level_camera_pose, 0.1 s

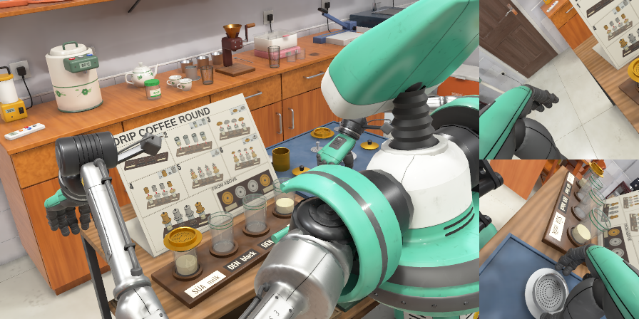R 215 646 1139, 0 100 0, -83 0 -56, 65, tips 15 7 125, 24 87 126, 6 87 125, -10 40 66, -22 39 59. L -269 442 654, 0 100 0, 63 0 -78, 96, tips 15 12 123, 21 -106 124, 4 -106 125, -13 -107 122, -28 -104 102. Base. Camera 685, -3 43 90, 100 7 0
R554662535500600500417500444065t500500500i500500500m500500500r500500500l500500500 L433610413500600500563500422096t500500500i500500500m500500500r500500500l500500500 B500500500

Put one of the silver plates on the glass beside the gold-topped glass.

R554663535500600500417500444055t500505500i500498500m500497500r500500499l501500500
